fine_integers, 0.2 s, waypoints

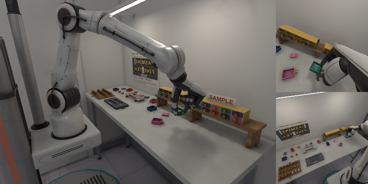R 499 -342 111, 2 21 -98, 99 -13 -1, 20, tips 21 38 177, 21 94 178, 9 64 89, -14 61 80, -31 60 72. Base. Camera -42 -792 405, 54 80 -28, 82 -57 -4
49869,-34239,11139,-22478,-19604,-2345,1970,2126,3822,17655,2137,9429,17800,945,6415,8912,-1419,6100,7962,-3129,5981,7235,0,0,0

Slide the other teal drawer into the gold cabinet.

50719,-31784,12575,-24974,-16762,-2690,470,2224,5559,17242,2366,7784,17393,945,6419,8905,-1438,6140,7938,-3074,5977,7230,1,0,-1
